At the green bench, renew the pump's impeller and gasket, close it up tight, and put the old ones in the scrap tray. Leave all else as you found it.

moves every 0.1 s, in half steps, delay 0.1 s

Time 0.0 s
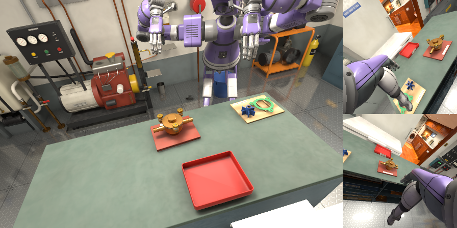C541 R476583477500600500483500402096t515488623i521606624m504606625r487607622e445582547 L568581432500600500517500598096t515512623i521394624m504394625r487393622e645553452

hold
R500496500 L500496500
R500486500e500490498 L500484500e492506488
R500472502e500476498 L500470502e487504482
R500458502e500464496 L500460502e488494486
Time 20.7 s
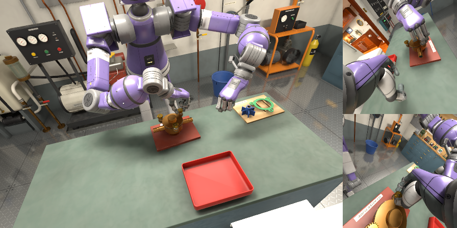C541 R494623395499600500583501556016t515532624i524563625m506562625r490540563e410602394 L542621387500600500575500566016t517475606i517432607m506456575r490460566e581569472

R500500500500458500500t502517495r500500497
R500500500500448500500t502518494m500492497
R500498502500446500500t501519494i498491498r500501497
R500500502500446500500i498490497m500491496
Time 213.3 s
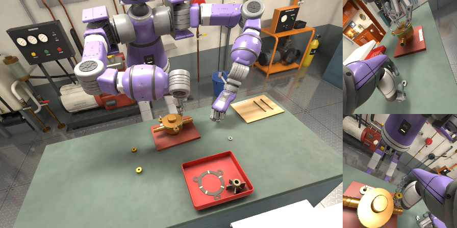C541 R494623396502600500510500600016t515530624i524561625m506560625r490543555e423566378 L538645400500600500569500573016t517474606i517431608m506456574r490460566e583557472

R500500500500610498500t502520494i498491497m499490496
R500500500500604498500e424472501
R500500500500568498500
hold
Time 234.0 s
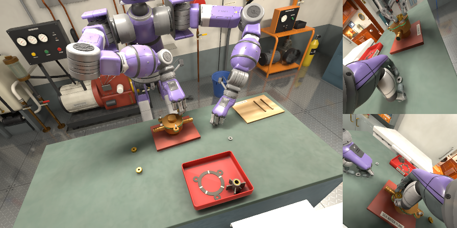C541 R495623395501600501516501401016t514529624i524560626m505561625r490540560e431553379 L539652400500600500569500572015t517474606i517432607m506456574r490460566e582560469

R498500500500614502500e591492529 Lt501501500
R500500500500612500500e567522526
R500500500498614500500r500501498
R498500500500614500500e541534521 Li500498502
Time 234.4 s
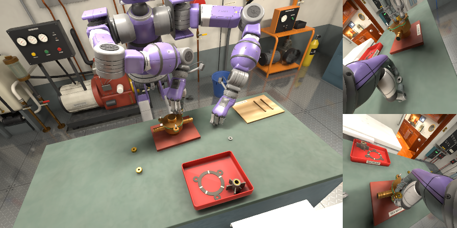C541 R495623395501600501447501415016t515530624i524560626m505561626r490541558e443555383 L539652400500600500569500572016t517475606i517432607m506456574r490460566e582560469

R500500500500614502500e535506519 Lt499500500i499498502
R500500500500612500500e520502511 Lt499499500
R500500500500610500500
R500500500500614500500
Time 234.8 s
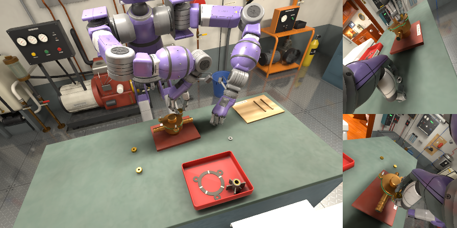C541 R494623395501600500402501482016t515530624i524560626m505561626r490542556e450560386 L539652400500600500569500572016t517475606i517432607m506456574r490460566e582560469

R500500500500612500500e484514493
R500500500500614498500
R500500500498612500500t503517495i498490497m500491496r500501499e457496479 Li499497502
R500500500500612500500t502514496i498492497m500493496
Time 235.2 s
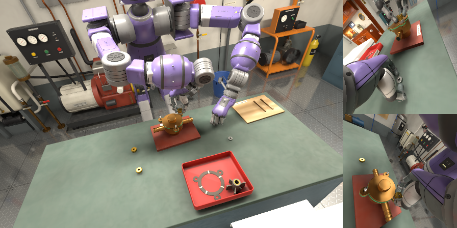C541 R494623395500600500421501561016t514530624i524559626m505561626r490542556e447564385 L539652400500600500569500572015t517474606i517432608m506456574r490460566e582560469

R502500500500612500500e427500474
R502500500500610498500t503516495i498491496m500491496e413514475
R500500500500610498500t503514496i498492497m500492497
R500500500500614500500t503516495i498490496m500491496
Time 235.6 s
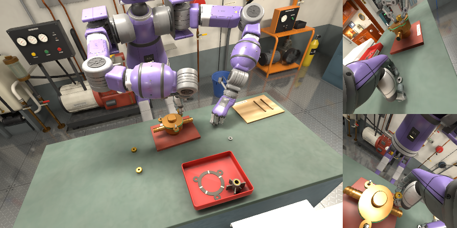C541 R494623396500600499490501600016t514530624i525560625m506562625r490543555e433564380 L539652400500600500569500572015t517474606i517432608m506456574r490460566e582560469

R500500498500612500500t503515495i498491497
R502500498500614498500t504517495i498491497m500490496
R502500498500614498500t505519494i497490496m500489495 Li499497501
R500498500502584498500t506519494i497489496m500489495e442468500
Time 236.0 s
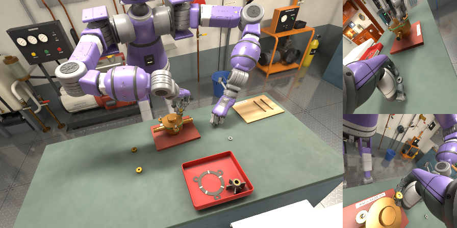C541 R494624395499600499566501575015t512531624i525559625m506562625r490543555e411565378 L539652400500600500569500572016t517474606i517432608m506456574r490460566e582560469

R500498500502542498500t507519494
Rt508519494m499488495
R502498498
hold
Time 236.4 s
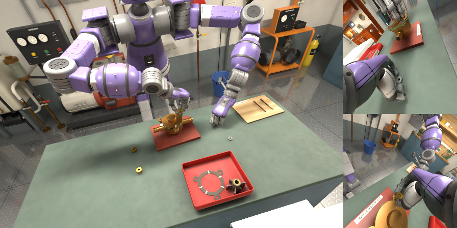C541 R494623396500600501585500553014t511531624i525558625m506562625r490543555e403561378 L539652400500600500569500572016t517474606i517431607m506456574r490460566e582560469

Rt510519494
hold
hold
Rt506514496i498493498m500492497 Lt501497500i500502501
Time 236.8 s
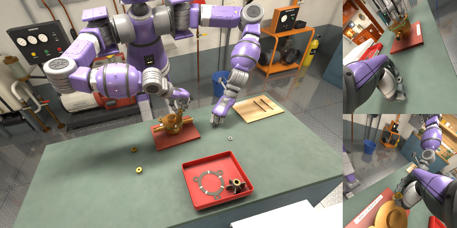C541 R494623396500600501585500553014t513530624i525558625m506561625r490543555e403561378 L539652400500600500569500572016t517474606i517431607m506456574r490460566e582560469

R500498498498500500500t501504499i499498499m500498499 L500502500500498500500t501495500i501504501
R500496498t499500500i500501500m500501500 Li501505500
R500492498t499499500m500501500 L502504502500500500500i500505500
R498480498500492500500t500498500i500501500m500501500 Li500505500
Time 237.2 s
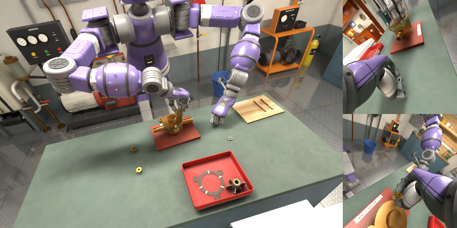C541 R494623395500600500584500554018t512529624i525561626m506563626r490543555e403561378 L538652400500600500569500572009t518470606i518435608m506456574r490460566e582560469

R492470496500480500500t500497500i500501500m500502500 Lt500499500i500504500
R484470489500456502500t501494500i499508500m500506500r500499502 L500502500t500498500i501504500
R475474485500434502500t502496500r500498506 Lt500497500i501504500
R469484481500412500500r500497507 Lt500500499i500501500
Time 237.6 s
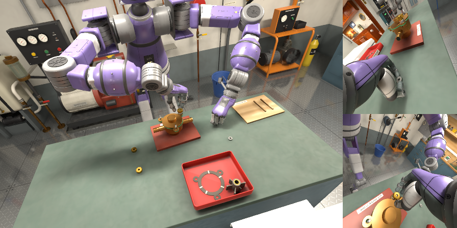C541 R491617393500600499565501576028t513524624i525567626m506568626r490542558e406560377 L539652400500600500569501572006t518468606i518440607m506456574r490460566e582560469

R463494477500396500500r500498506 Lt500498499i500502499m500500498r500500498
R459500477500388502500i499501500r500499505 L500494502t500498498m500500497r500500497
R459502477500388502500 L502482500t500496499i500503499m500500497
R459500475500384502500t501500501 L500460500i500504499m500500497r500500497
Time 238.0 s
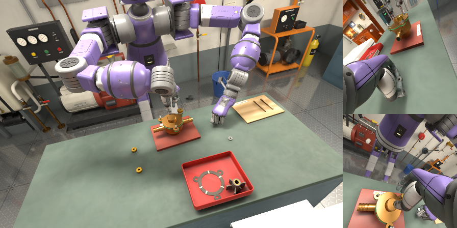C541 R484616389501600499503501600030t514524624i524569626m506569626r490540564e414561377 L539652400500600500569500572005t518468606i518440607m507456572r490460564e582560469

R459502475498386502500r500500501e556462504 L500442500i501504499m500500497r500500497
R459502475498388502500e546438502 L500426500m500500497
R457500475498388502500e534426505 L500416498i501504498m500500497r500500497
R457502475498390504500e518440505 L498418500
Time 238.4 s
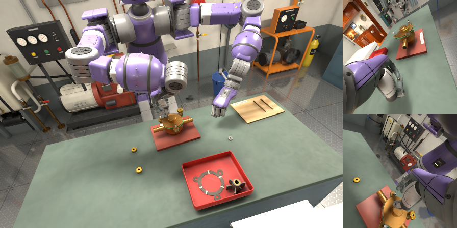C541 R474616384501600500421501562030t515524625i523570626m506570626r490540566e426550378 L539636400500600500569500572004t517468606i519441608m507456568r490460560e584555476

R459498473498388502500e504440506 L494416496500502500500t501496498m500500497r500499498
R457502475500388502500e486452502 L480434491502506500500
R459498475498388500500e474440505 L463446477500512500500
R459502475500388500500e462440505 L441468466502518500500r500499499
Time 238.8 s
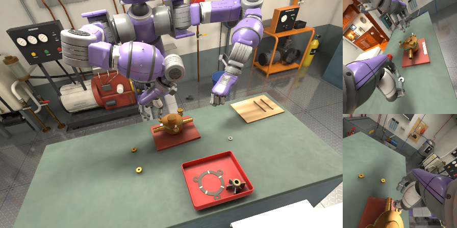C541 R466616379501600500400501495030t515524625i523570626m506570626r490540566e426541378 L536623399500600500571500570004t518467606i519441607m507456565r490459558e584552479

R459500475500390502500e446450506 L424484457502522500500
R459500475500390502500e416476501 L414494449500526500500
R459500477500390500500e396484506 L410498447500528500500
R459500477500390500500 L406502447500528500500
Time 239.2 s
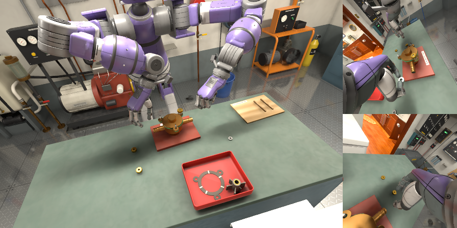C541 R457616373500600500443501418030t515524625i523570626m506570626r490540566e408531380 L517619388500600501584499555004t518467606i519440608m507456565r490458557e579548456

R459500477500386500500e345510527 L406502447498528500500e455500397
R459500475500386500500e317542546 L408502449498528502500e449502406
R459500475500390498500e328546568 L412504451500526502500
R463508477500398498500e355550577 L427510458500522500500
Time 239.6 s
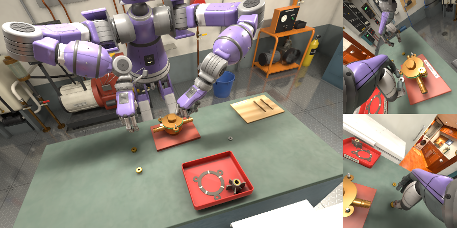C541 R448616369500600501523501403030t515524625i523570626m506570626r490540566e374536389 L498620377500600501593500536004t518467606i519440608m507456565r490458557e568549435

R467522479500410498500e390554568 L445516468498516500500
R473546483500434498500e436558546 L467518481500508500500
R484564487498458498500e469554521 L486512490498504500500
R492580492500478500500e492560502 L496510498
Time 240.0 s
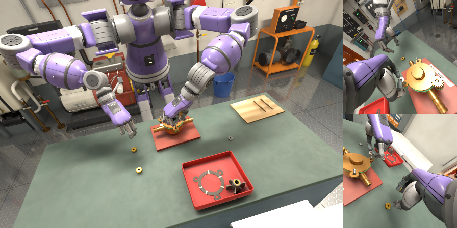C541 R443623366500600501565501424030t515524625i523570626m506570626r490540566e359544399 L489623373500600501596500529004t518467606i519440608m507456565r490458557e562552428

R498580496e504554494 L500502498
R498564498
R500538500
R500518500
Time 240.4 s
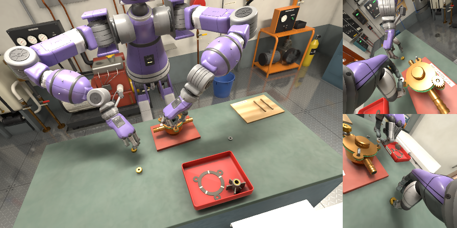C541 R442637365500600501570501429030t515524625i523570626m506570626r490540566e359555398 L489624372500600500596500529004t518467606i519440608m507456565r490458557e561553427

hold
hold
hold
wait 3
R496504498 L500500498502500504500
